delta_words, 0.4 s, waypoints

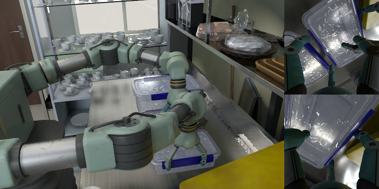R 113 574 677, -4 98 21, 15 21 -97, 124, tips 0 -70 147, 61 35 147, -60 35 146. L 123 519 799, 4 97 -24, 15 -24 -96, 124, tips 0 70 147, 61 -35 147, -60 -35 146. Base. Camera 645, -2 43 90, 100 5 0

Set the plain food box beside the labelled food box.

R away 1 tipaway 0 close 1t500500500i500499500m500500500 L right 0 close 1t500500500i500500500m500500500 B500500500
